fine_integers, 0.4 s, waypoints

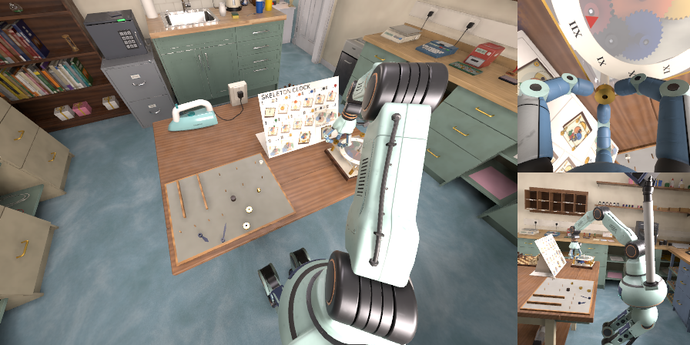R 433 -399 82, 0 -1 -100, -53 85 -1, 29, tips 0 -22 132, 20 11 132, -19 11 133. Base. Head -24 55. Camera 41 181 679, 52 -23 -82, -41 -91 0
43349,-39949,8219,8688,-30135,111,2893,0,-2239,13227,1986,1136,13241,-1920,1100,13276,0,0,0,-4200,9597

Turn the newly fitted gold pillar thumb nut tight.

43355,-39945,8216,7459,-30462,110,1899,0,-1739,13227,1586,936,13241,-1420,800,13276,-1,6,1,-4180,9584
